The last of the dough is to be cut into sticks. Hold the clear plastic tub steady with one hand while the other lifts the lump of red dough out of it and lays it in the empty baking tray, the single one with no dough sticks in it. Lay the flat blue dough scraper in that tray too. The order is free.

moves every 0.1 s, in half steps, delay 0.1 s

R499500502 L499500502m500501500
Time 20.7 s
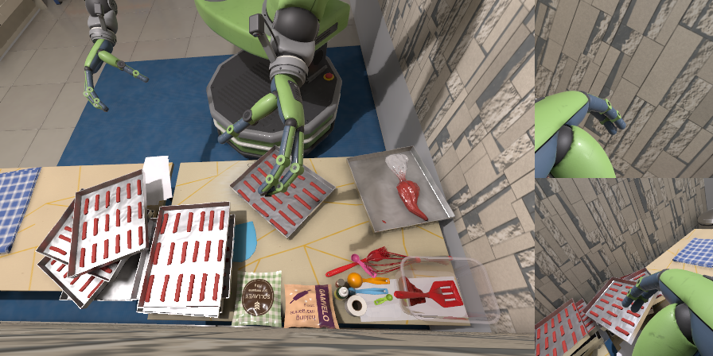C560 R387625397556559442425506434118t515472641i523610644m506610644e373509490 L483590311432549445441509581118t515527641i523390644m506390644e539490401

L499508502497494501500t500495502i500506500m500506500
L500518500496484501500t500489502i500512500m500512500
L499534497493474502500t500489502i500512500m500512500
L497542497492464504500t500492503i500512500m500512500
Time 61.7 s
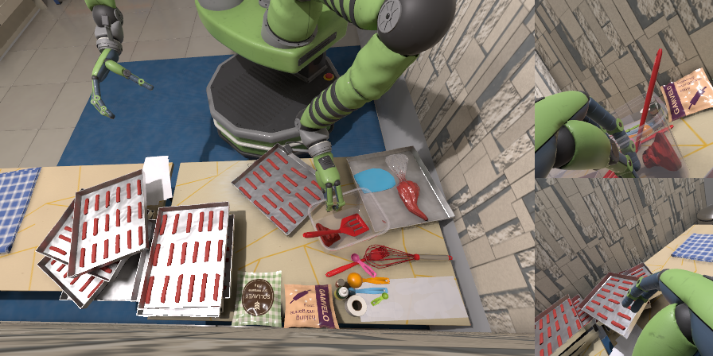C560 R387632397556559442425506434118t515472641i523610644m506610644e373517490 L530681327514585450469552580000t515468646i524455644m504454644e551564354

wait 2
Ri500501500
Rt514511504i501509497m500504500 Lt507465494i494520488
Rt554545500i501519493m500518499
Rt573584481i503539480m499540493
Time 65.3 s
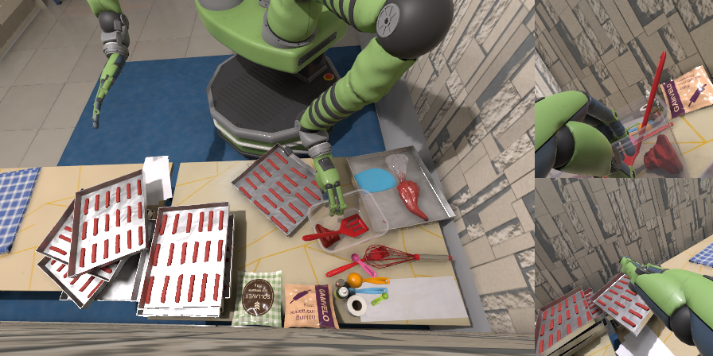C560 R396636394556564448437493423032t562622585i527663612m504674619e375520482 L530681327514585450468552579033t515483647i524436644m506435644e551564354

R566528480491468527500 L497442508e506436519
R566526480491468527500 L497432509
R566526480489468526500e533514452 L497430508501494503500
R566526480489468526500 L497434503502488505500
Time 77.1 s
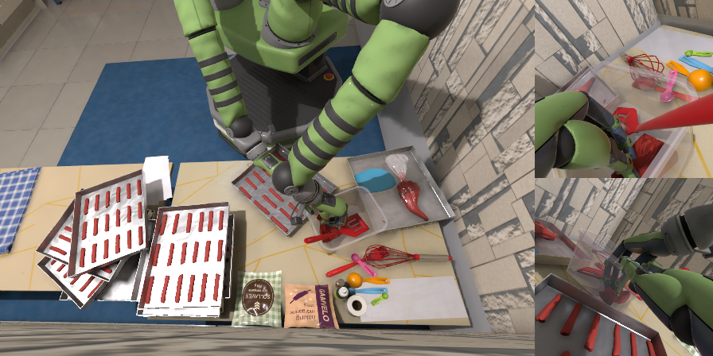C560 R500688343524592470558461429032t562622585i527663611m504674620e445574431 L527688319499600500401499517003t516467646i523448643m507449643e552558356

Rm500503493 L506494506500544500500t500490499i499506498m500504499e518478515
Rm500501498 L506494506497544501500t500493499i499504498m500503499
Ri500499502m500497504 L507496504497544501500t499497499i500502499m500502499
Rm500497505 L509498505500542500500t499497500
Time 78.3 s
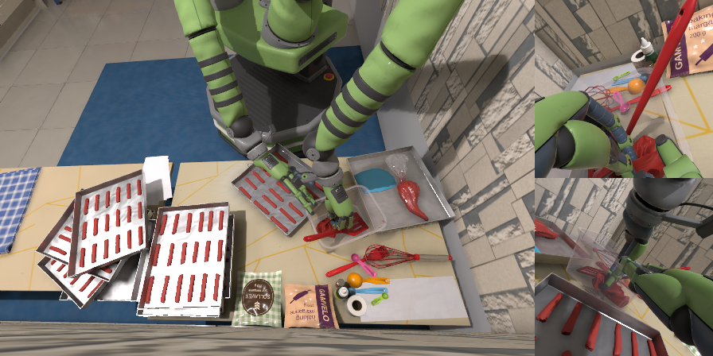C560 R500688343524593471558462428032t562622585i527662612m504674619e445574431 L532687321500600501449499586005t515468646i523448644m506449644e562548364

L509488505499538502500t500494500
Ri500499501 L507476504499530502500
Rm500500501 L504456501499518502500t500493500i500504499
L499440502t500494500
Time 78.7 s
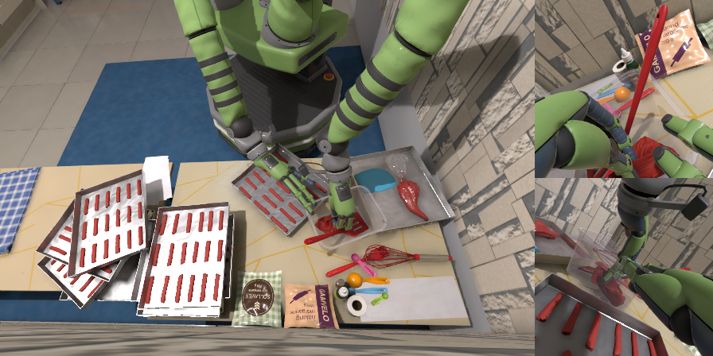C560 R500688343524593471558462428032t562622585i527662612m504674618e445574431 L534684322499600501470499595004t515468646i523448644m506449644e565542368

Rm500499500 L497432501
L497432503m500503499
Rm500499501 L499440504t500493499e484440535
Rm500500499 L499450502t500492499i499505498
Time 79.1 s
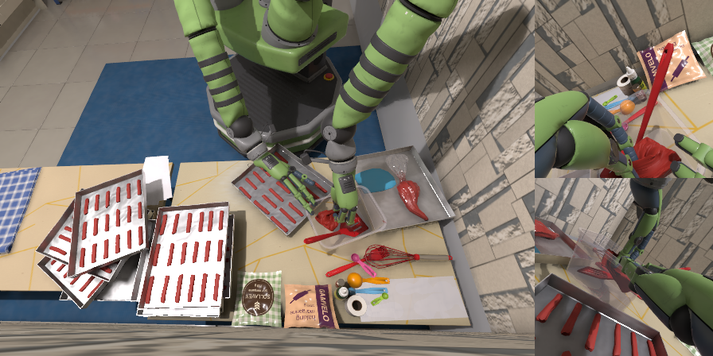C560 R500688343524592470558462428031t562622585i527662613m504673620e445574431 L533672322499600500472499596004t515468646i523448644m506449644e561530374

Ri500500499 L499472502t501491499m500504499
Rm500501498 L499488502
Ri500501499m500501497 Lt500493500i499504499m500503499
Lt500495500i499503499
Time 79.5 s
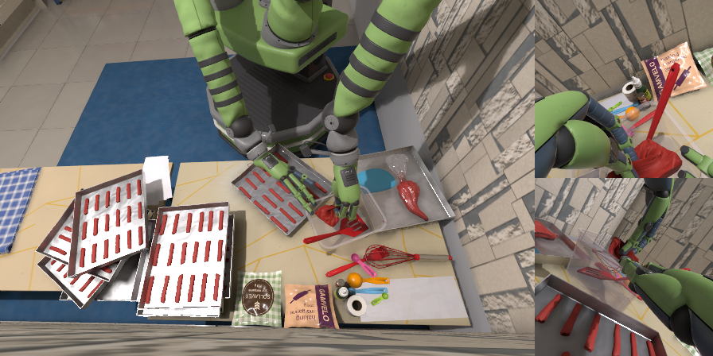C560 R500688343524592470558461428031t562622585i527662612m504673620e445574431 L533666322499600501471499596003t515467646i523448644m506449644e560527376

Rm500501497 Lt500496500
Rm500502496 Lt500497500i499502499m500502499
Rm500503494
Rm500504493 L502494501t500497500i500501499
Rm500505492 L504480499i500502499
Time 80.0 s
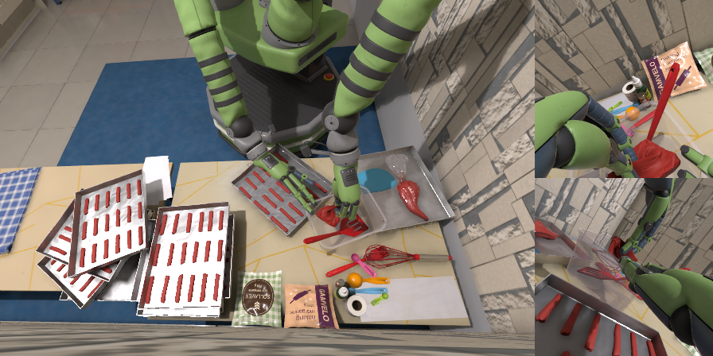C560 R500688343524592470558462428032t562622585i527662612m504675618e445574431 L533666322499600501471499596004t515468646i523448644m506449644e560526376

Rm500505491 L509466499498498499500t500496500
Rm500505491 L520456503498492499500t500495500i499503499
Rm500506490 L536458506499482497500
Ri500499501m500502497 L553474512497470497500
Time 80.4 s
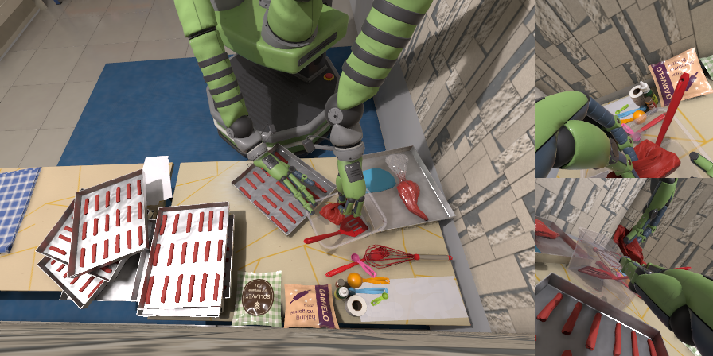C560 R500688343524593471558462428034t562622585i527663611m504677615e445574431 L537659322500600500467500594004t515468646i523448644m506449644e558520381

Rm500499500 L563492515498462495500i500503499
Rm500499501 L568502517498458495500e508498507
Rm500499500 L570502518496458494500
Rm500499501 L569502519496458494500
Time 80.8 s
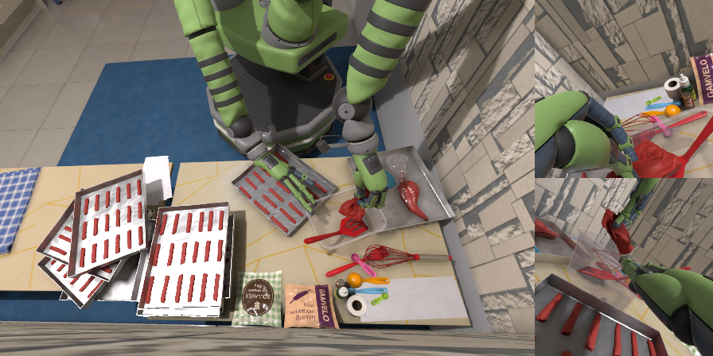C560 R500688343524592470558462428032t562622585i527662612m504675619e445574431 L550658324503600498444503582004t515468646i523449644m506449644e559519383

Rm500500499 L568502519496458494500
L570502518496456494500
Rm500501498 L570504518496456494500
L570504518498458495500
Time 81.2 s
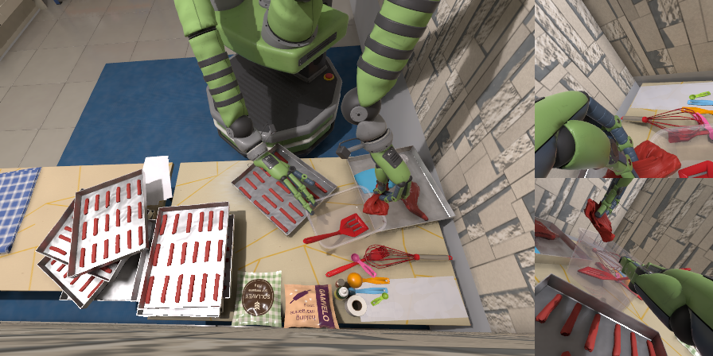C560 R500688343524592470558461428031t562622585i527662612m504673620e445574431 L563659327507600496423507563004t515468646i523449644m506449644e560520383

Rm500501497 L568508517497458497500
Rm500501497 L563520515496458494500e519524487
Rm500501496 L551538511496462494500
Rm500503494 L529560508498470495500
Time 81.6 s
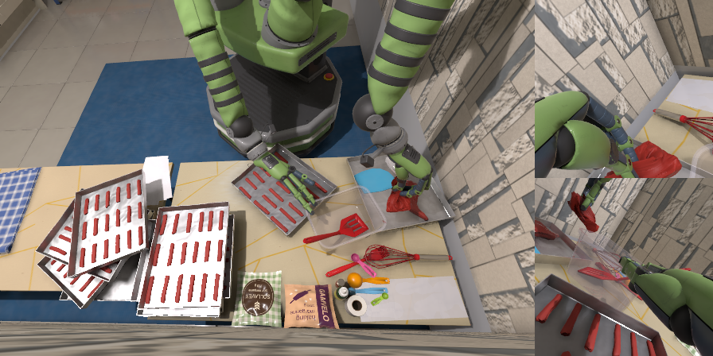C560 R500688343524592470558462428032t562622585i527662612m504674619e445574431 L575662330510599496409511540004t515468646i523449644m506449644e563524380

Rm500504493 L509574503497478497500
Rm499500500 L497582501499482497500t500496500
Rm500498504 L492580497499486497500
Rm500497505 L492568497498490499500e511564468
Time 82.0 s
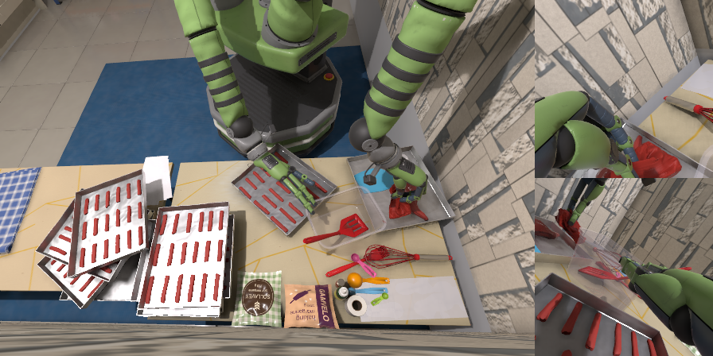C560 R500688343524593470558462428032t562622585i527662612m504675616e445574431 L576677330512599497405513528004t515468646i523449644m506449644e565538371

L494556500498494499500e510554476
L495544502e510544484
L496540501
L496536501m500503499
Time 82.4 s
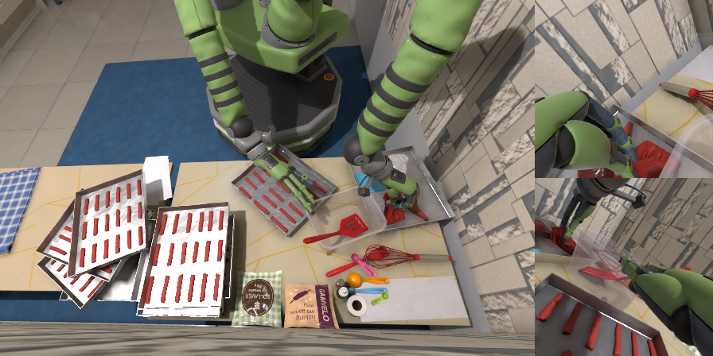C560 R500688343524593471558462428032t562622585i527662612m504674618e445574431 L575686330513599497404513525004t515468646i523449644m506449644e567547367

L496530501
L496520501
hold
hold
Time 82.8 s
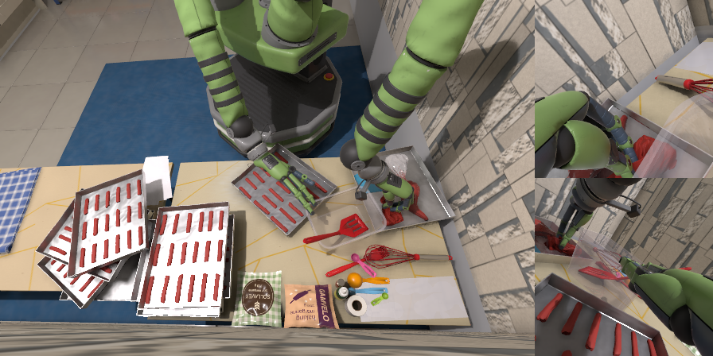C560 R500688343524593471558462428032t562622585i527662612m504674618e445574431 L574690330513599496404513525004t514468646i523449643m506449645e567551366

L499504502
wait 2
L499500502
hold
Lt501495499
hold
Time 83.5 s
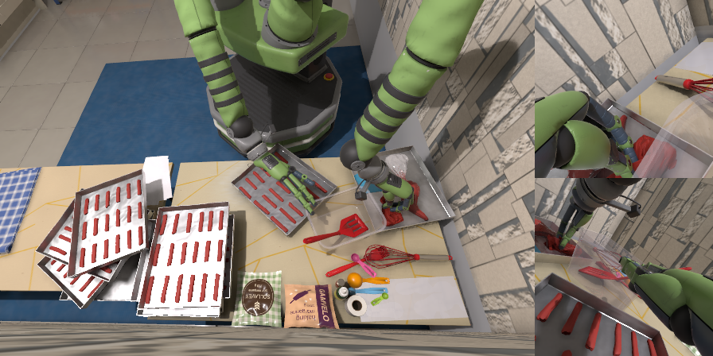C560 R500688343524593471558462428032t562622585i527662612m504674618e445574431 L574689330513599497404513525003t515467646i523449644m506449645e567551366

L499500502t501495500
Ri500500501
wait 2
R500504500i499500500
R500506500i500499501 Lt500499500i500500499m500500499
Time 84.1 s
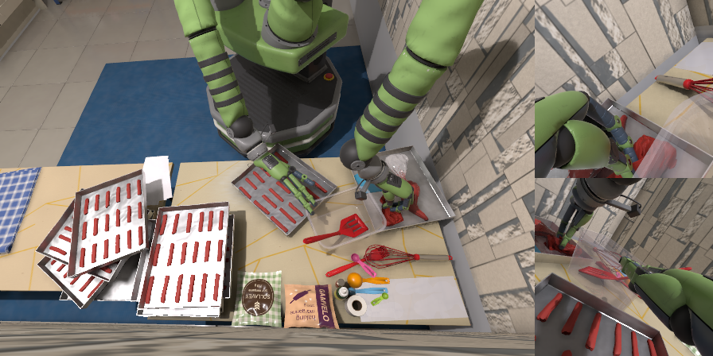C560 R500688343524593471558462428032t562622585i527663612m504674618e445574431 L574689330513599497404513525004t515468646i523449644m506449645e567551366

Lt500507500i500493500m500492499
R499504502i500499500 Lt500515500i500487500m500487499
Ri500500499 Lt500515501i500487501m500487500
Ri500499501m500499501 Lt500511500
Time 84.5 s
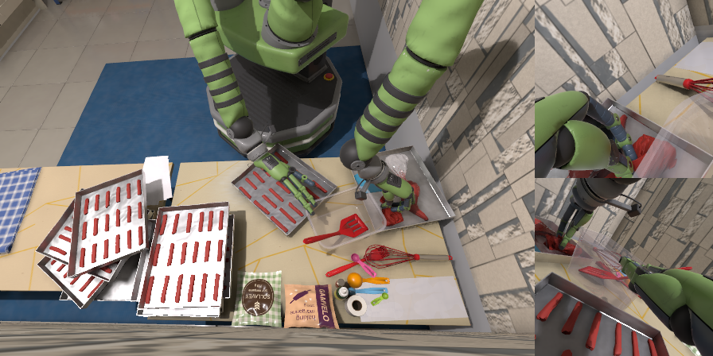C560 R500689343524592470558462428032t562622585i527663611m504675618e445575431 L574689330513599497404513525022t515477647i523439644m506439644e567551366

Ri500498503 Li500497500
Ri500497503
Ri500497503m499498502
hold
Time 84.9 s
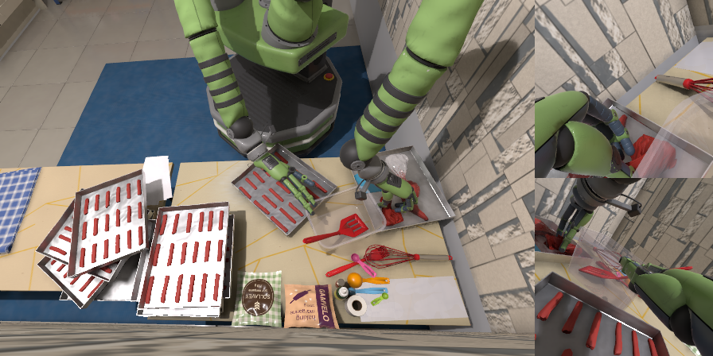C560 R500689343524592470558462428032t562622585i527663612m504674618e445575431 L574689330513599497404513525034t515484646i523434644m506434644e567551366

Ri500498503
L500498500
Rm500499502 L502484501
L502464501
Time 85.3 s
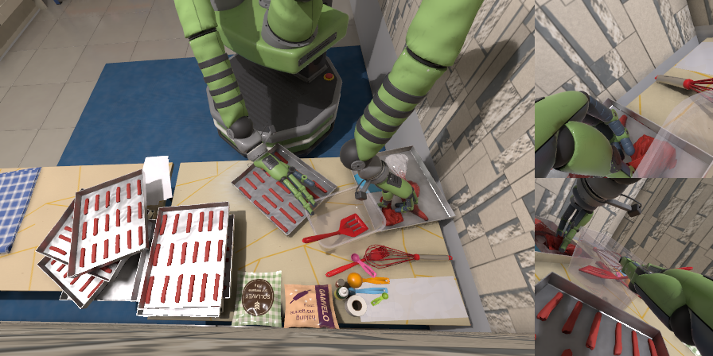C560 R500689343524592470558462428032t562622585i527663612m504674619e445575431 L574689330513599497404513525035t515484646i523434644m506434644e567550366

L504442501
R499500502m500499501 L502428501
R498486506m499498501 L503418503e489424539
R492468510i501498502 L502416501e488424542
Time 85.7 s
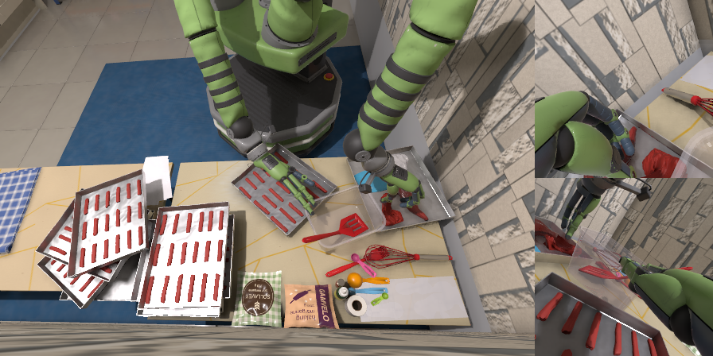C560 R500688343524592470558462428031t562622585i527662613m504673620e445574431 L575676330513599496404513526035t515484646i523434644m506434644e565538371

R486450516m499500500 L499416502500502500500e483426543
R474440521i500501498m500502499 L489422502499508497500e478430539
R451448532m501501499 L466442505496518494500
R426458543 L445464507492528491500
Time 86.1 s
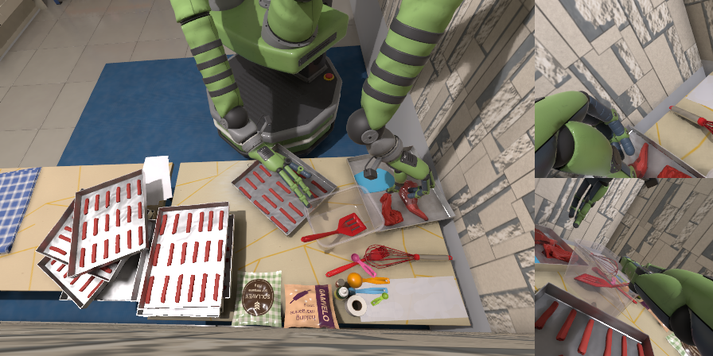C560 R495678347524592470558462428031t562622585i527661613m504674619e442562433 L573662330514599495406515530035t515484646i523434644m506434644e562526378

R409468549i500501499 L432486507491534490500
R404472552 L428498507491538489500
R402474553e436444520 L427508509491538489500
R402474553e439446524 L427510509491538489500
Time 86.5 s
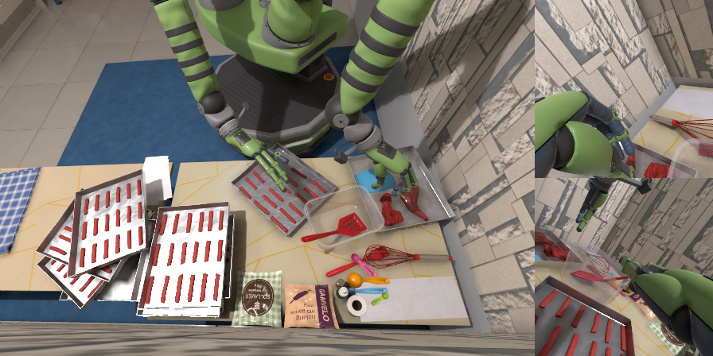C560 R477672357524592470558462428031t562622585i527662612m504673619e430551436 L560660331519597485417524550035t515484646i523434644m506434644e558526376

R402474553 L428508507489538490500
R400476553 L428508507489538490500
R400474553 L427508509489538490500e491532471
R400474553 L427508509491538490500e489536471
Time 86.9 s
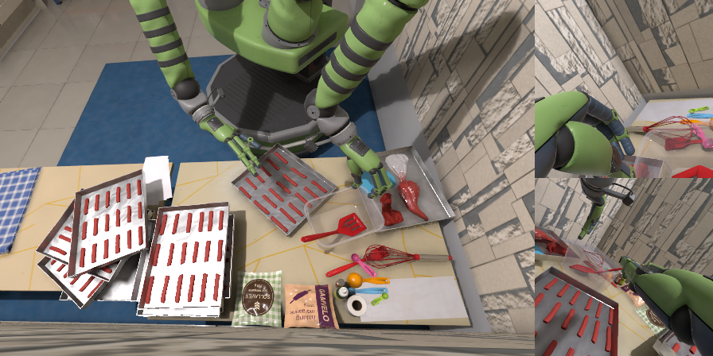C560 R458667366524592470558462428031t562622585i527662612m504673619e417543441 L546661331521594474433533567035t515484646i523434644m506434644e556531370

R399474554 L427508509491538489500e485536470
R402474553 L430508508491538489500
R404476552 L441508507491532490500
R412478548e449466538 L454506505492526493500
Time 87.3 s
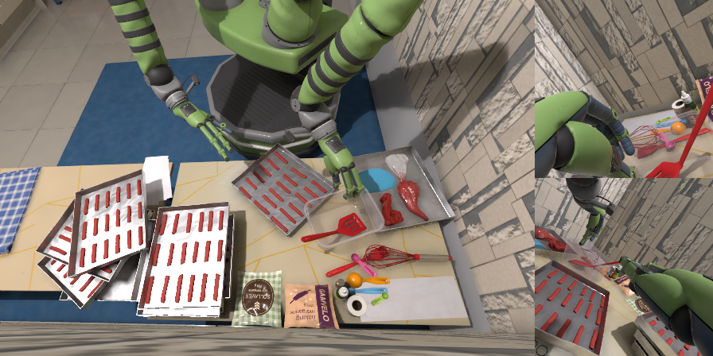C560 R440662376524592470558462428031t562622585i527662612m504673619e404536449 L533662332520591464454541578035t515484646i523434644m506434644e552539364

R427482541 L473504504
R446488528 L489502502498506499500
R471494516
R487498506
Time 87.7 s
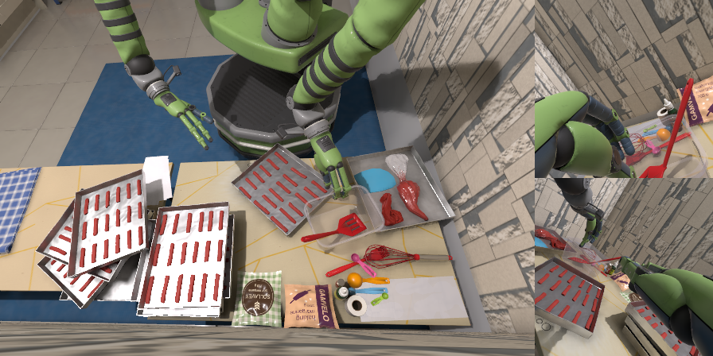C560 R429659382524592470558462428031t562622585i527662612m504673619e398532453 L530663332519590461459543581035t515484646i523434644m506434644e551541362

hold
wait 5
R502500501
hold
hold
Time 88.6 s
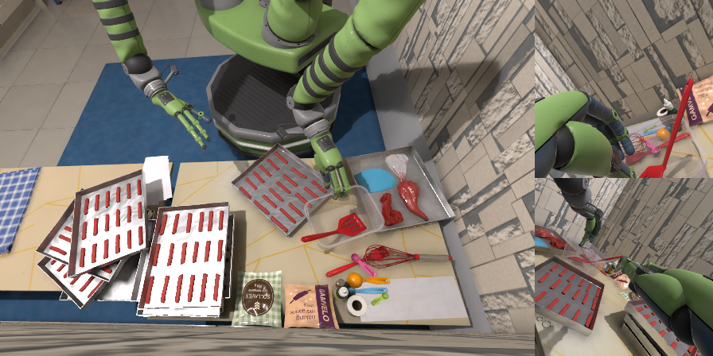C560 R428659382524593471558462428031t562622585i527662612m504673619e398532453 L530663332519590461459543580035t515484646i523434644m506434644e551541362

hold
L496518507496498499500
L492538512493496496500
L492552510491494495500
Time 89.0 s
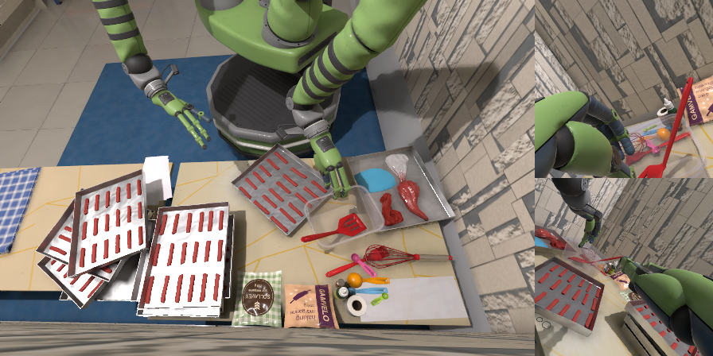C560 R429659382524593471558462428031t562622585i527662612m504673619e398532453 L529666333520589460459545579035t515484646i523434644m506434644e550546359

L494552504491496495500
L499552497493496496500e498570476
L502550494
L503548492496498499500
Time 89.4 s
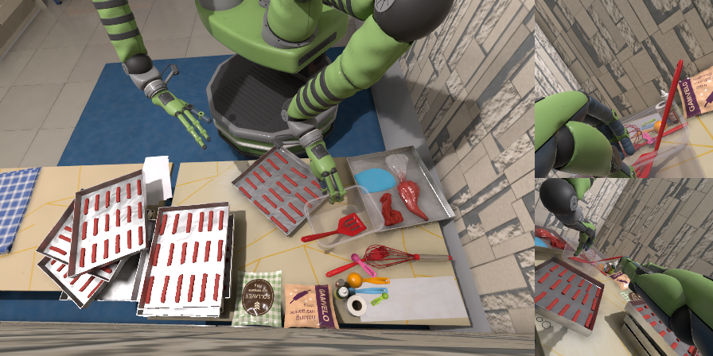C560 R429659382524593471558462428031t562622585i527662612m504673619e398532454 L529675333524587457458549576035t515484646i523434644m506434644e549561354

L502540494496498499500
L501528498
hold
hold
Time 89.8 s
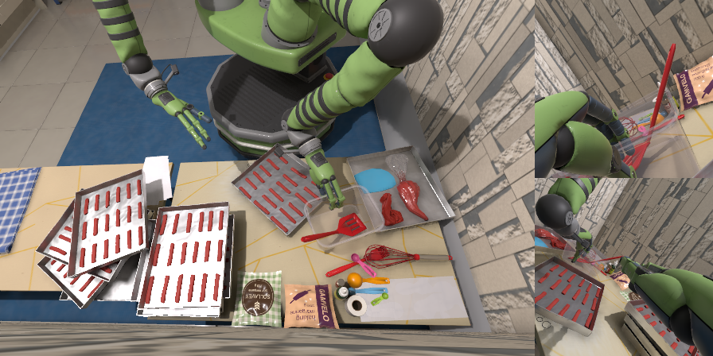C560 R429659382524593471558462428031t562622585i527662612m504673619e398532454 L529681332525586455458551575035t515484646i523434644m506434644e548567352

hold
L500502500t500495500i500505500m500505500
hold
L500504500t500495500i500505500m500505500
L500504500t500495500i500505500m500506500
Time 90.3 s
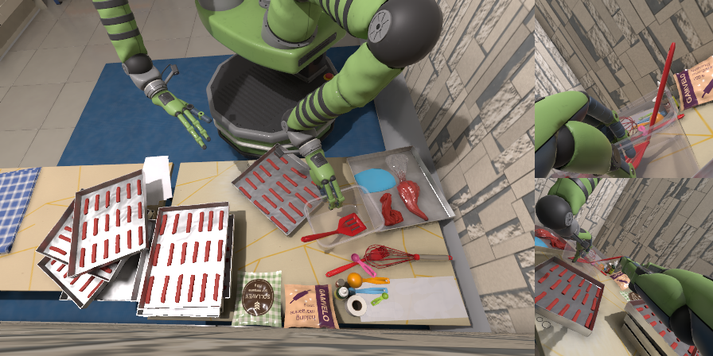C560 R429659382524593471558462428031t562622585i527662612m504673619e398532454 L529681332525586455458551575025t515479647i523439644m506439644e548567352

L501504498t500495500i500505500
Lt500495500i500505500m500506500
L500502500t500495500i500505500m500506500
Lt500495500i500505500m500506500
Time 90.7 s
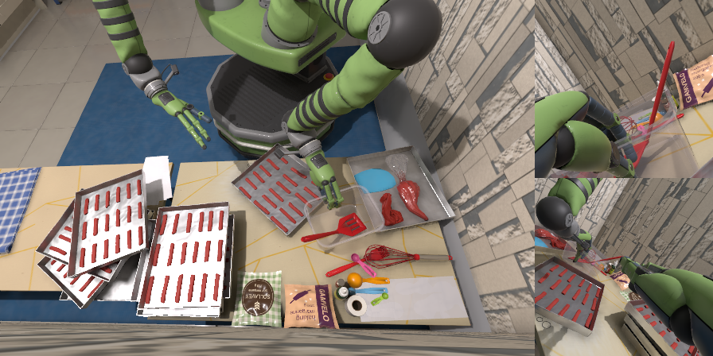C560 R429659382524593471558462428031t562622585i527662612m504673619e398532454 L529681331525586455458551575012t515473647i523445644m506446644e548568352

Li500505500m500506500
Lt500496500i500505500m500506500
Lt500501500i500506500m500501499
Li500506500
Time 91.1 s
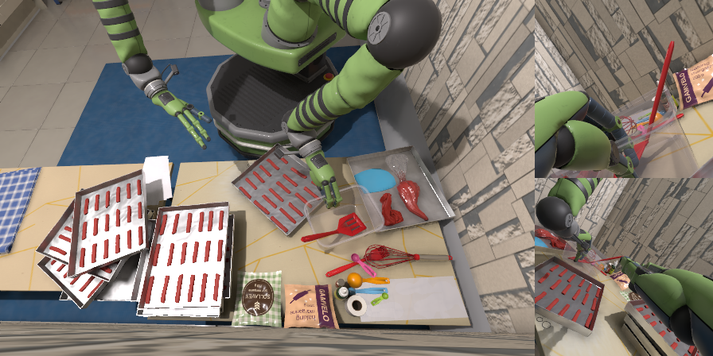C560 R429659382524593471558462428031t562622585i527662612m504673619e398532454 L529682331525586455458551575004t515471647i524452644m506451645e548568352

Lt501489499i498506497m499506497
Lt502474497i496511493m499510496
Lt503463494i495516490m499513494
Lt503466494
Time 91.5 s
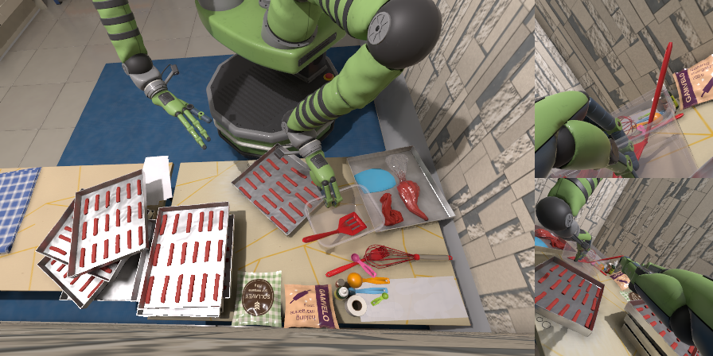C560 R429659382524593471558462428031t562622585i527662612m504673619e398532454 L529682331525586456458551575000t514467646i521454643m506451644e548568352

Lt504466494i497519489m500514493
Li498520489
hold
L502496501
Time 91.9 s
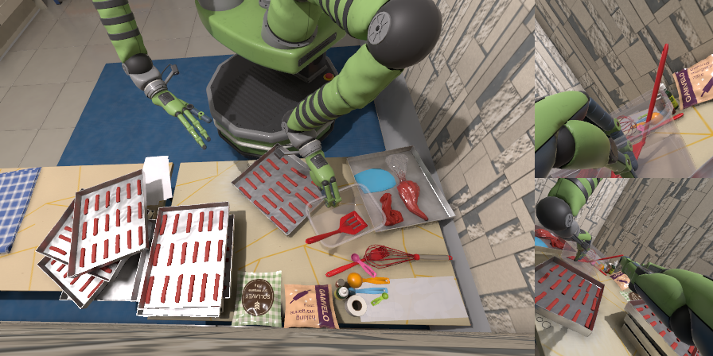C560 R429659382524593471558462428031t562622585i527662612m504673619e398532454 L529682331525586456458551575000t514467646i523454643m508452644e548568352

L503480499i495518490
L503460497
L502440494499502502500
L503428492i500520489e507414528
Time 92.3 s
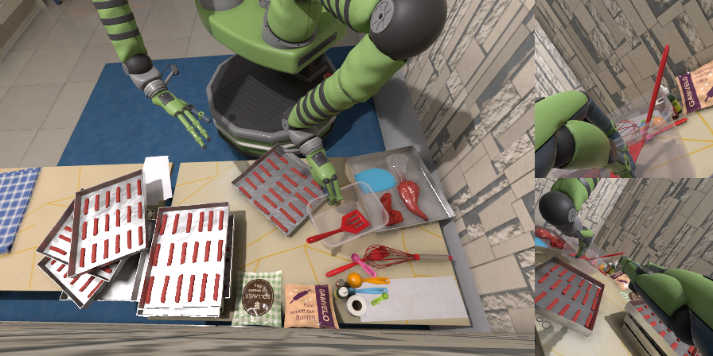C560 R429659382524593471558462428031t562622585i527662612m504673619e398532454 L530675331524586456458550575000t512467646i517454643m507452644e549560354

L510424489500502500500e513406536
L518430483500504500500e516408541
L543450468500510500500i496517490m497515492e524418546
L565472452500514500500e536434548
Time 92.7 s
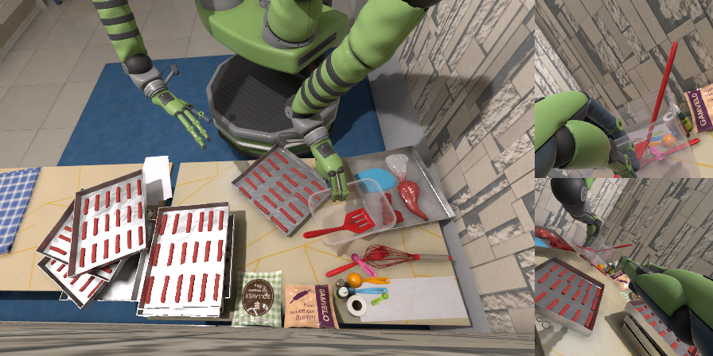C560 R429659382524593471558462428031t562622585i527662612m504673619e398532454 L533663327522587455460550577000t513467646i524455643m507452645e552544361

L585490442498516499500
L591496438497518501500t507466494i495516491
L593500439498518499500
L591500438500518500500
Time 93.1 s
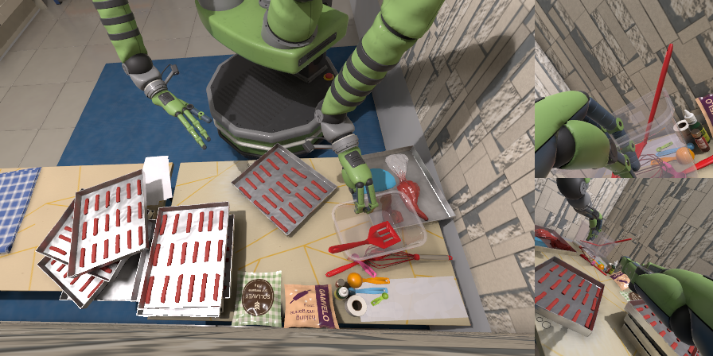C560 R429659382524593471558462428031t562622585i527662612m504673619e398532454 L549662315517586453468550580000t513467646i524455643m505452645e559537368

L590500440500518500500
L591498438497518501500e539494528
L592498440497518501500e540502524
L591500438498518499500e539508522
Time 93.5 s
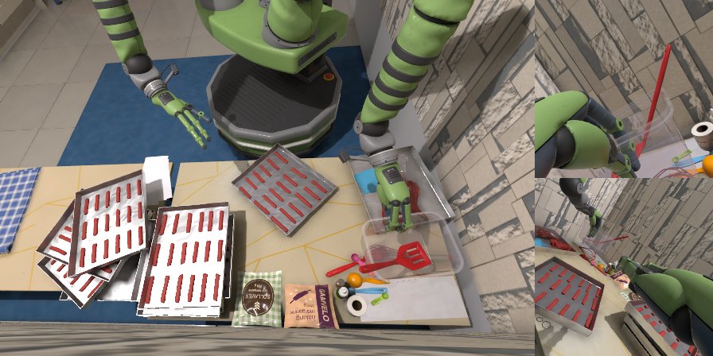C560 R429659382524593471558462428031t562622585i527662612m504673619e398532454 L566662303511586451478550584000t513467646i524455643m505452645e566536373

L590500440498518499500e535514516
L588500441500518500500e533518513
L574498451500514500500
L555500464498510499500
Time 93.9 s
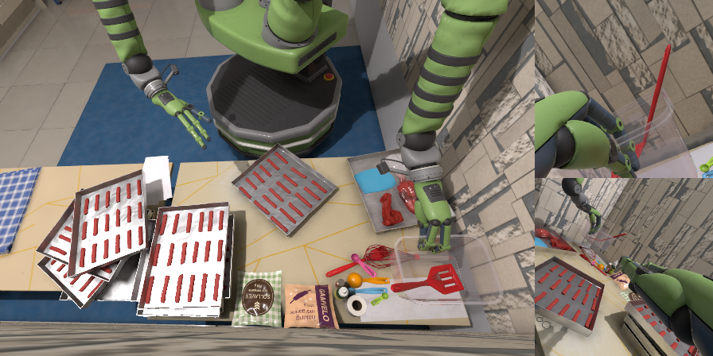C560 R429659382524593471558462428031t562622585i527662612m504673619e398532454 L582662292506587451488550586000t513467646i524455643m505452645e572540375

L530500481497506501500t508465495i495517491
hold
L502498501
hold
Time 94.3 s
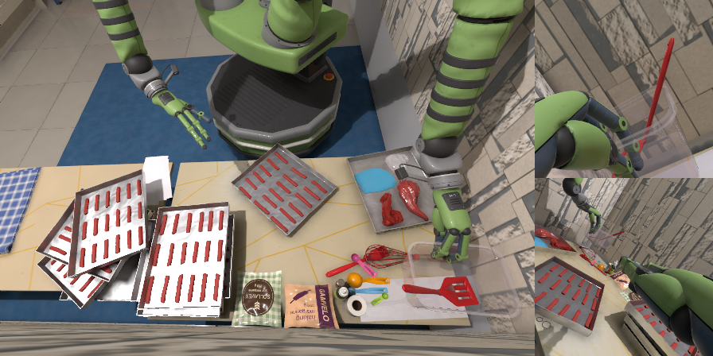C560 R429659382524593471558462428031t562622585i527662612m504673619e398532454 L585662289504586450490550586000t514467647i528456643m505452645e574541376

hold
L504512493503498499500
L508524484506496500500
L508538482508494501500t508464493m501516491
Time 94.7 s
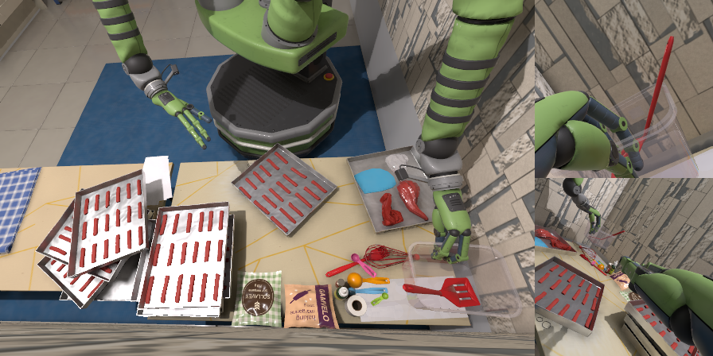C560 R429659382524593471558462428031t562622585i527662612m504673619e398532454 L586665287505588452488548587000t514467647i528456643m505452645e574543374

L508542488506494500500
L504548495
L501550498
L497548501i490517490m496516490
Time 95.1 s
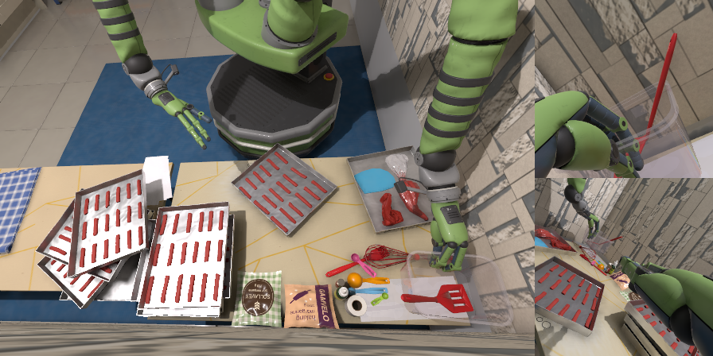C560 R429659382524593471558462428031t562622585i527662612m504673619e398532454 L587673286506589455487546588000t516467647i528456643m509452645e574550371

L499542502
L501530503
L501522503
L500516500
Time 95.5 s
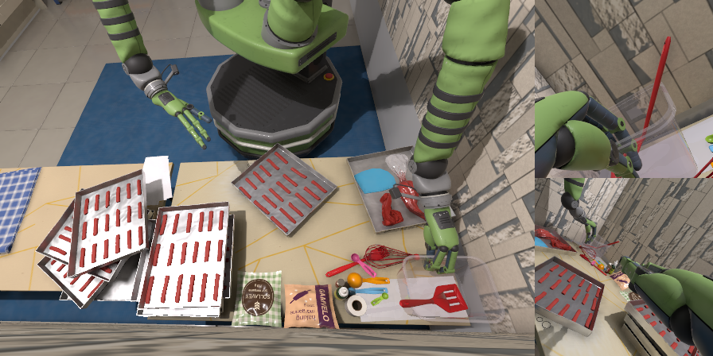C560 R429659382524593471558462428031t562622585i527662612m504673619e398532454 L587680286506589455487546588000t515467647i526455643m507452645e575556369

L499514502t508465492
L499510502
hold
hold
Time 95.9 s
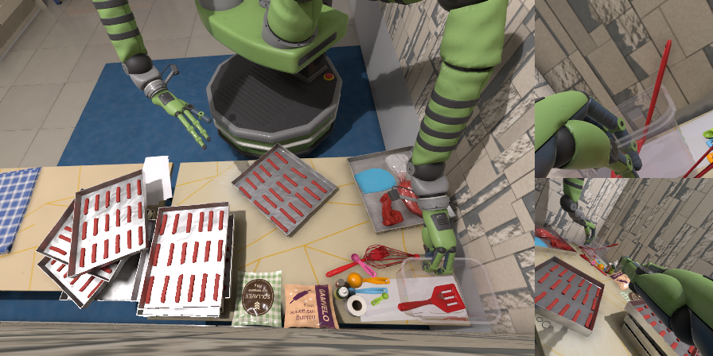C560 R429659382524593471558462428031t562622585i527662612m504673619e398532454 L587681286506589454487546588000t515467646i526455643m507452645e575557369

hold
Lt504483498i495509495m499508495
Lt500501500i500501500m500501500
Li500499500m500499500
Lt500502500i501499499m500498500
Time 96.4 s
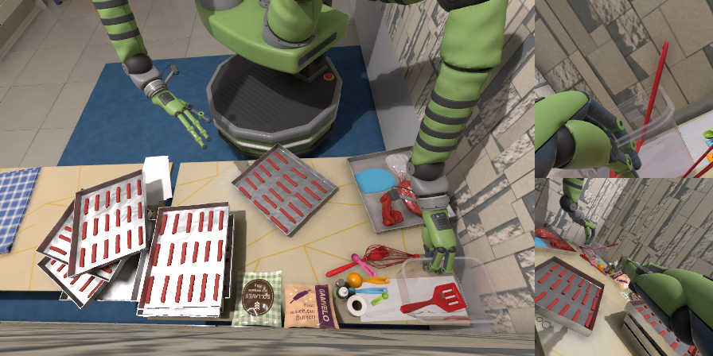C560 R429659382524593471558462428031t562622585i527662612m504673619e398532454 L587682286506589454487546588001t515469646i526453644m507451645e575558369

Lt500501500i500499499m500498499
Lt500502500i500498499m500498499
Lt500509500i500490499m500492499
Lt500517500i499483499m500488499
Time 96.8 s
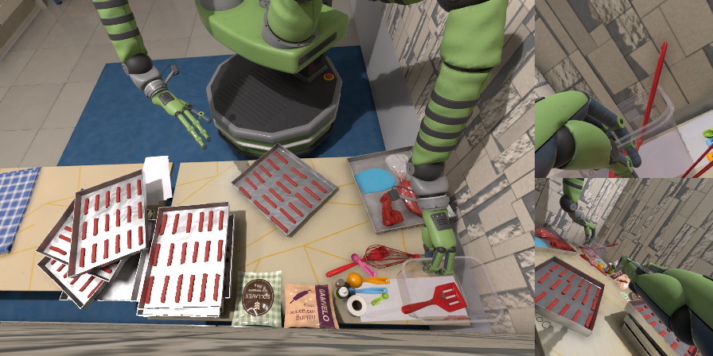C560 R429659382524593471558462428031t562622585i527662612m504673619e398532454 L587682286506589454487546588006t515471646i526451643m507448645e575558369

Lt500516500i498484500m500487499
Lt500508500i498491501
Lt500501500i498498501
Lt500498500
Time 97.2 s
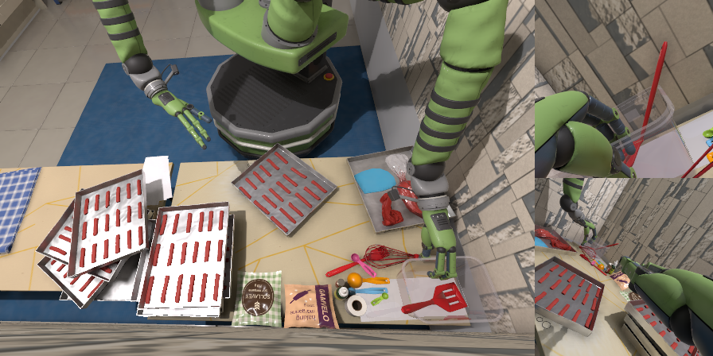C560 R429659382524593471558462428031t562622585i527662612m504673619e398532454 L587682286506589454487546588037t515486646i524433643m507434643e575557369

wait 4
L499498502
L499496502
hold
L500496500
